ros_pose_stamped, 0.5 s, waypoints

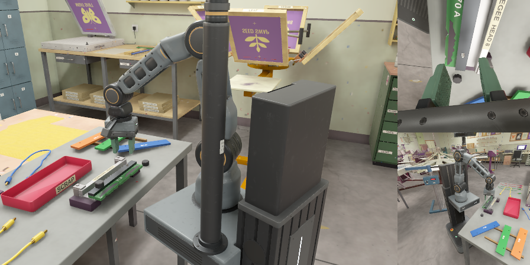R 367 123 122, 0 -1 -100, 76 65 -1, 42. Base. Camera -509 685 586, 64 -67 -37, -72 -69 1
pose: {position: {x: 0.3667, y: 0.1233, z: 0.1221}, orientation: {x: 0.418, y: 0.909, z: -0.007, w: 0.003}}
gripper: {position: 0.0419}
base: {forward: 0.0000, left: 0.0000, turn_left: 0.000}

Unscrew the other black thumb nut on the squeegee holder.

pose: {position: {x: 0.3233, y: 0.2333, z: 0.1101}, orientation: {x: 0.796, y: 0.605, z: -0.001, w: 0.002}}
